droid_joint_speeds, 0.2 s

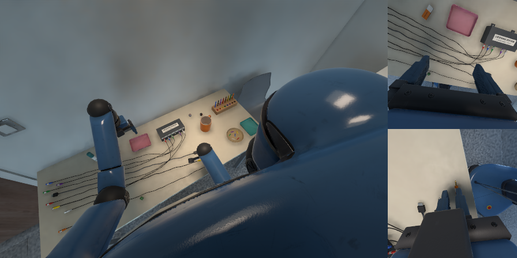R joints 9 -20 104 -12 -83 92, 300 -297 52, -1 -21 -98, -99 17 -2, 17. L joints -20 31 85 1 -114 -159, 579 31 287, 4 -4 -100, 0 -100 4, 94. Torso joints 788. Base. Camera 87 -39 940, 44 -30 -85, -57 -82 0

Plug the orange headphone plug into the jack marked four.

[0.03, -0.03, -0.01, 0.02, -0.05, 0.08, 0.82, 0.00, 0.01, -0.01, 0.00, 0.01, 0.00, 0.00, 0.000, 0.000, 0.000, 0.00]
